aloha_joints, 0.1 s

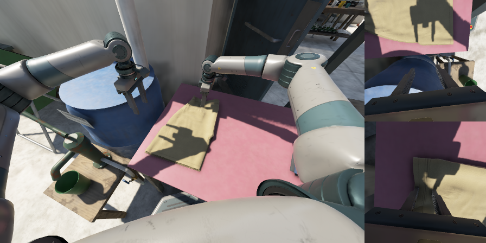R joints 88 40 -102 86 -91 77 -14, 677 -278 18, 1 -1 -100, -87 49 -1, 44. L joints 88 28 -81 104 90 -98 -43, 581 92 158, 0 0 -100, -87 49 0, 70. Torso joints 659. Base. Head -12 52. Camera 129 -16 577, 60 -13 -79, -21 -98 0
[1.544, 0.481, -1.411, 1.812, 1.578, -1.715, -0.752, 0.55, 1.535, 0.694, -1.773, 1.494, -1.596, 1.340, -0.248, 0.35, 0.659, 0.000, 0.000, 0.000, -0.211, 0.908]

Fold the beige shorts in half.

[1.544, 0.481, -1.411, 1.811, 1.579, -1.715, -0.753, 0.55, 1.530, 0.692, -1.773, 1.488, -1.589, 1.342, -0.253, 0.32, 0.659, 0.000, 0.000, 0.000, -0.211, 0.908]
